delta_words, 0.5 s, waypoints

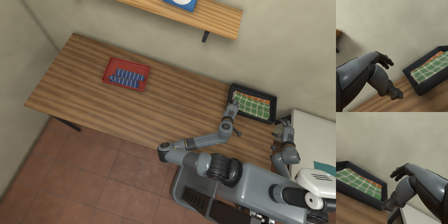R 818 960 263, 13 82 55, 30 -57 77, 80, tips 17 -2 124, 28 95 125, 6 95 125, -13 41 66. L 521 958 377, 31 82 49, -30 57 -77, 80, tips 17 2 124, 28 -94 125, 6 -95 124, -13 -40 67. Base. Camera 1146, 11 94 33, 99 -11 0

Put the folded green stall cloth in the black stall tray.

R left 1 up 1 near 7 tipaway 1 close 1t500501500i500500500m500500500r500500500 L left 4 up 1 near 5 tipaway 1 open 1t500500500i500499500m500500500r500500500 B500500500
